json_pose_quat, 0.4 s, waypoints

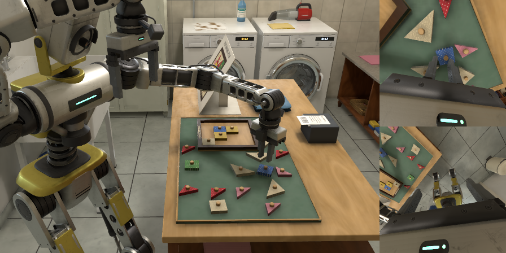R 340 -33 438, 0 0 -100, 0 -100 0, 110. L 501 399 67, -1 0 -100, 96 -27 -1, 25. Base. Camera 876 -600 743, -50 72 -48, 83 56 -1
{"right": {"position": [0.340, -0.033, 0.438], "rotation": [0.001, -1.000, 0.000, -0.001], "gripper": 0.110}, "left": {"position": [0.501, 0.399, 0.067], "rotation": [0.004, -0.797, -0.604, 0.003], "gripper": 0.025}, "base": [0.000, 0.000, 0.000]}

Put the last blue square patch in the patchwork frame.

{"left": {"position": [0.509, 0.393, 0.054], "rotation": [0.002, -0.797, -0.604, 0.001]}}
